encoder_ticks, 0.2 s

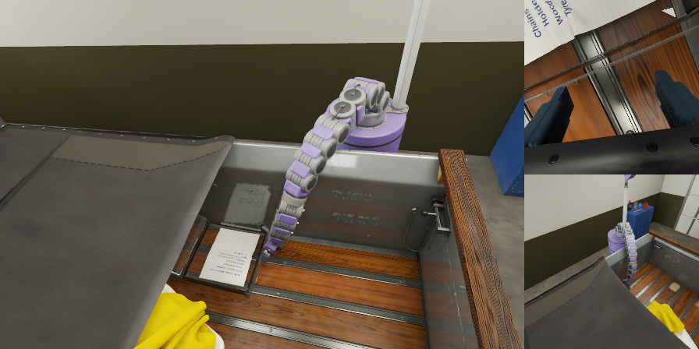R joints 28 34 5 12 143 -9 108, 474 -417 54, -8 -33 -94, -93 36 -5, 93. Torso joints 280. Base. Camera 1202 -204 1309, -69 -18 -71, -14 98 -11
2367,2432,2101,2186,3670,1945,3273,93,280,0,0,2048

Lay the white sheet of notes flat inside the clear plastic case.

2383,2434,2097,2182,3678,1943,3259,94,280,0,0,2048
